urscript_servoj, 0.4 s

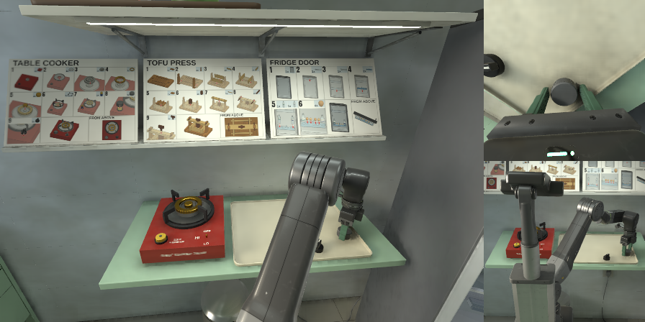R joints 37 58 47 0 74 -87, 563 -457 22, 1 0 -100, 77 -64 0, 61. Torso joints 402. Base. Head -5 24. Camera -76 -10 619, 91 -8 -41, -9 -100 0
servoj([0.6432, 1.0195, 0.8195, 0.0054, 1.2982, -1.5228])
rq_move(114)
set_torso([0.402])
set_base([0.000, 0.000, 0.0000])
set_head([-0.0860, 0.4184])

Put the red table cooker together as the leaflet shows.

servoj([0.6417, 1.0193, 0.8222, 0.0009, 1.2952, -1.5201])
rq_move(207)
set_base([0.000, 0.000, -0.0002])
